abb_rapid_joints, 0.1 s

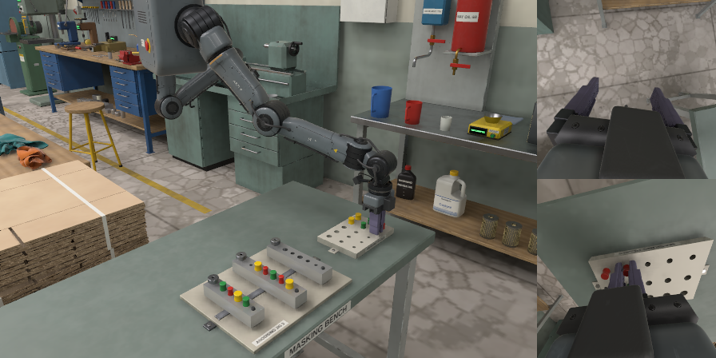R joints 25 25 46 45 12 -79 8, 396 -685 852, 0 0 -100, -94 -33 0, 11. L joints -9 -5 4 135 -45 -92 38, 430 202 1084, 57 0 -82, 0 -100 0, 94. Torso joints 577. Base. Camera -405 -1616 1526, 40 83 -39, 90 -44 -2
T_ROB_R: MoveAbsJ [24.9,24.7,46.0,44.9,12.1,-79.1,8.2], vmax, fine, tool0;
T_ROB_R: g_MoveTo 11.0;
T_ROB_L: MoveAbsJ [-9.3,-5.3,4.1,135.2,-45.0,-91.7,38.5], vmax, fine, tool0;
T_ROB_L: g_MoveTo 94.0;
Set_torso [577.2];
Set_base [0.0,0.0,0.0];

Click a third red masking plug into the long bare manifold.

T_ROB_R: MoveAbsJ [24.5,24.4,46.0,46.4,12.3,-80.1,8.1], vmax, fine, tool0;
T_ROB_R: g_MoveTo 0.1;
Set_base [-0.1,0.0,0.0];
